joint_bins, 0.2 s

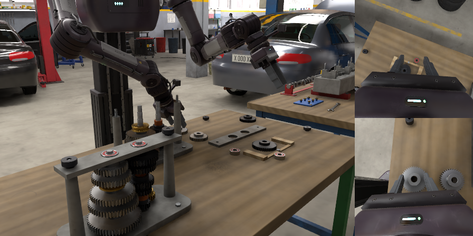R joints 53 11 -113 91 -30 -15 -136, 219 149 39, -19 53 -82, 94 33 0, 53. L joints 13 19 -11 103 11 -84 -150, 593 304 245, 50 27 -83, 47 -88 0, 53. Torso joints 859. Base. Camera 1292 -513 439, -82 50 -29, 53 85 -1

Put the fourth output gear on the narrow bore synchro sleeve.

125 126 126 121 132 131 124 123 128 128 128 128 128 128 128 122 128 128 128 128
